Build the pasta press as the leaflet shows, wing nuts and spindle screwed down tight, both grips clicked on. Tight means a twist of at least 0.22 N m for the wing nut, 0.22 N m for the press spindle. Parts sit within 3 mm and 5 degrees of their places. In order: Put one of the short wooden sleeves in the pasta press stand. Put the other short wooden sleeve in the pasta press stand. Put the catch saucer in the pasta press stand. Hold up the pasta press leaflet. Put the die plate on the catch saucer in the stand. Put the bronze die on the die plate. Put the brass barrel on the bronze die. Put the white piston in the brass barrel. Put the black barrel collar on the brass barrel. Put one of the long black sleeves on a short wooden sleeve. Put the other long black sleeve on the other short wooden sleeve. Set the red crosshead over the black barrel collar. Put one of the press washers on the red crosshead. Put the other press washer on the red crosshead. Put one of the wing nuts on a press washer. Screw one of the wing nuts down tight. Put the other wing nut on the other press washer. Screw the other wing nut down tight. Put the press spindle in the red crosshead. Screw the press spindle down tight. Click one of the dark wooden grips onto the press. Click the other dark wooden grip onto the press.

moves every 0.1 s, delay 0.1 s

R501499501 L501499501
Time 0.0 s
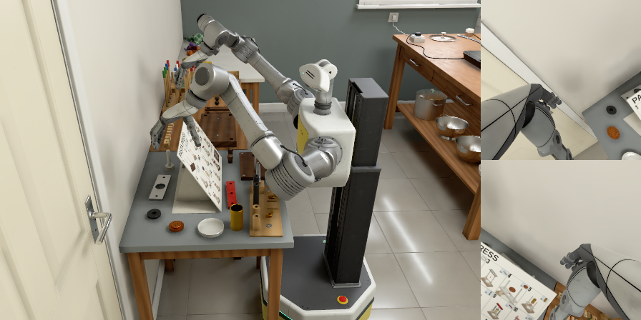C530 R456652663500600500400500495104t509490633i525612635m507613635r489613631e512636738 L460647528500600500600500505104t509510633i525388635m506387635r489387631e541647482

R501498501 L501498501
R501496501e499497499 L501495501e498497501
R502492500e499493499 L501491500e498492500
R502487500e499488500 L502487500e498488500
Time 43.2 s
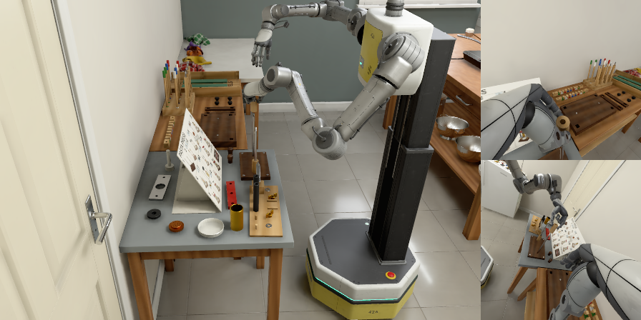C530 R534656759500600500454500411104t509490633i525612635m506613635r489613631e625606814 L520674674507582557599500488013t515470634i516430635m507451568r489454560e587675577

L501501500t499494499m500500502r500500502
L502504500501501501500t499494498
L502507499t499494498
L502509499501500501500t499494498
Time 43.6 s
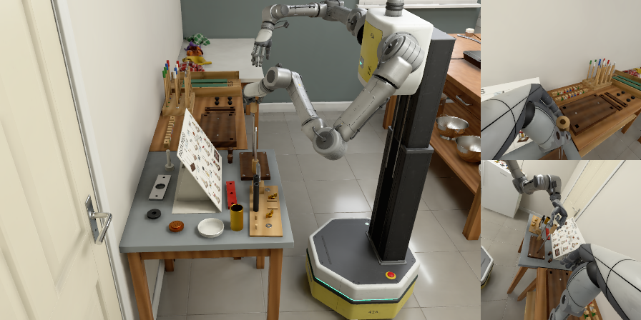C530 R534656760500600500454500411104t509490633i525612635m506613635r489613631e625606814 L520675675507582557599501487013t515470634i516430635m507452570r489454562e587675577

L501510499t499494499r500501500
L501511499t499494499
L501511499t499494499
L501511499t499493499
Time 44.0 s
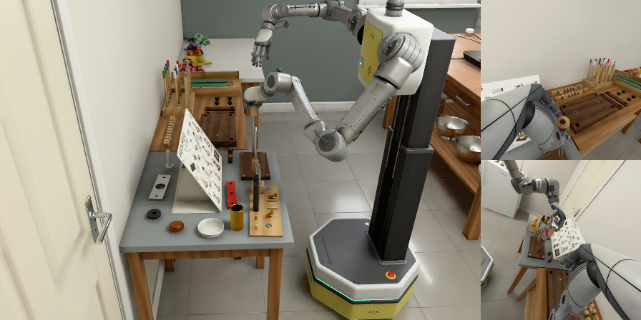C530 R534656760500600500454500411104t509490633i525612635m506613635r489613631e625606814 L520680675507581558599501487013t515470634i516430635m507452570r489455562e590677577

L501508499t499493499
Lt499494498
Lt498494498
Lt498494498
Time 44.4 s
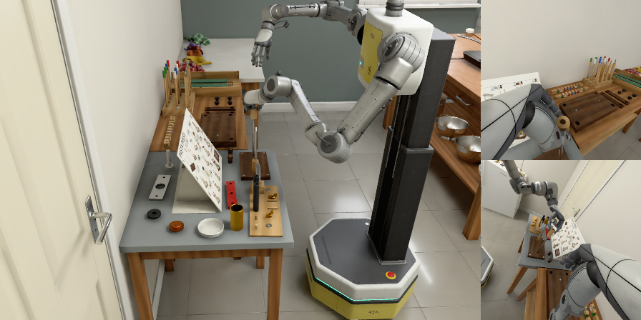C530 R534656760500600500454500411104t509490633i525612635m506613635r489613631e625606814 L520683675507581558599501487013t515470634i516430635m507452570r489455562e592679577

Lt498494499
L501506499t498494499
L501517499t498494499
L501532499t498494498
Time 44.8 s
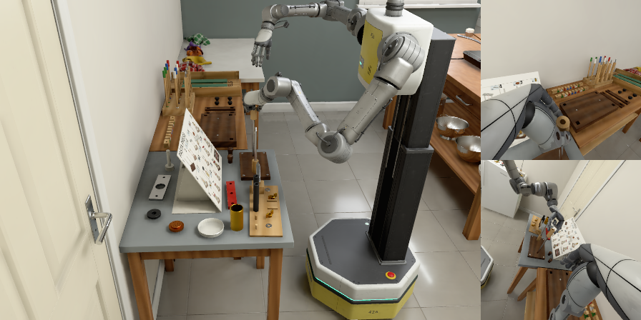C530 R534656760500600500454500411104t509490633i525612635m506613635r489613631e625606813 L520685675507581558599501487013t515470634i516430635m507452570r489455562e592679577

L502545499t498494498e517512500
L502554499t498494498e520513501
L501557498t498494499e520513504
L501556499t498492499i501507498e519512508
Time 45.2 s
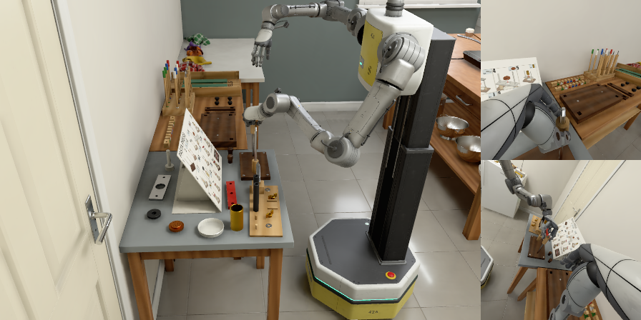C530 R534656760500600500454500411104t509490633i525612635m506613635r489613631e625606813 L520704675507581558599501487013t515470634i516430635m507452570r489455562e599684577

L501554499t499491498i502509498m500500499r500499499e516511509
L501546499t499489497i502510497e512508509
L501535498t499488497i502511497m500500498r500499498
L501525499t499487496i502512496
